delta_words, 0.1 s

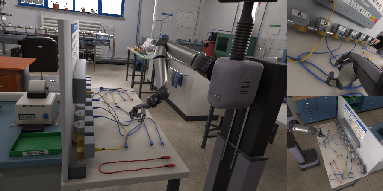R 7 464 937, -18 91 -36, -89 0 45, 12, tips 14 22 91, 14 57 92, 6 36 62, -8 34 55. Base. Camera 1352, 3 32 95, 99 -10 0

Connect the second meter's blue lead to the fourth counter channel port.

R left 2 down 2 near 4 tipaway 0 open 1i500500500m500500500r500500500 B500500500
